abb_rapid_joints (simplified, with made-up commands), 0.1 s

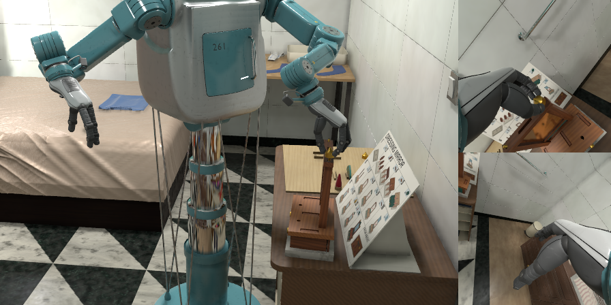R joints -43 33 72 123 76 -84 -21, 189 -540 395, -1 1 -100, 100 -1 -1, 96, tips 15 -12 123, 21 106 124, 4 106 125. L joints 70 1 -88 72 33 -92 100, 519 0 318, 0 0 -100, -89 -47 0, 18, tips 15 -31 124, 24 -64 125, 6 -65 125. Torso joints 552. Base. Camera 1310 -1065 832, -69 62 -38, 66 75 1
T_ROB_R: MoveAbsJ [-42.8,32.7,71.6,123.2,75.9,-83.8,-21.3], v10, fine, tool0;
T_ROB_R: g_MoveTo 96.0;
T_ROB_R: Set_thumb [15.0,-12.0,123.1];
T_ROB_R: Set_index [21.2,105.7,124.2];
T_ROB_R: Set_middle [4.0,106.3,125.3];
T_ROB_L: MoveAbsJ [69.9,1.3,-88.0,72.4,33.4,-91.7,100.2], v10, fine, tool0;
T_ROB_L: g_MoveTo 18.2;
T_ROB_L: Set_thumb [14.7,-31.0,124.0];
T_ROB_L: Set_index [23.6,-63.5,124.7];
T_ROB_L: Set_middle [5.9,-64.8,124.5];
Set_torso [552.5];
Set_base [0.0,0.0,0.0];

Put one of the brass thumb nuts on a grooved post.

T_ROB_R: Set_index [21.2,105.6,124.3];
T_ROB_L: MoveAbsJ [69.1,1.1,-88.3,71.6,32.7,-90.8,100.4], v50, fine, tool0;
T_ROB_L: g_MoveTo 3.6;
T_ROB_L: Set_thumb [16.0,-39.6,121.4];
T_ROB_L: Set_index [22.8,-58.8,123.5];
T_ROB_L: Set_middle [6.6,-60.8,122.9];
Set_base [0.1,-0.1,0.0];
